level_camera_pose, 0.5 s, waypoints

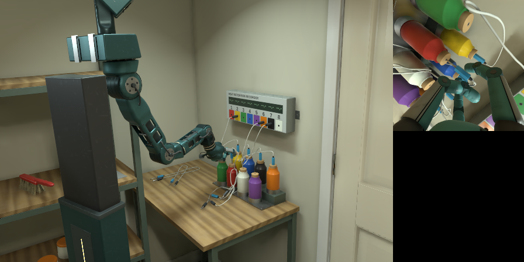R 145 562 1634, 67 46 58, 35 -89 31, 33, tips 0 29 106, 20 11 152, -20 11 152. Base. Camera 755, -1 25 97, 100 5 0
R536641658567546558535411531033t500500500i500500500m500500500 B500500500

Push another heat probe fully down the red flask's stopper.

R536638659567546558535411531030t500500501i498499501m503499501
